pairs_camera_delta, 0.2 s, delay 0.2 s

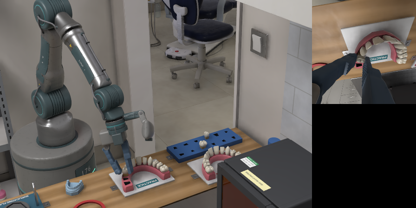R -93 218 1578, 24 96 16, 97 -23 -6, 20. Camera 958, -4 -89 -46

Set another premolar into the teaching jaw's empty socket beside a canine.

position x=+1 y=+9 z=+4 grip=-20
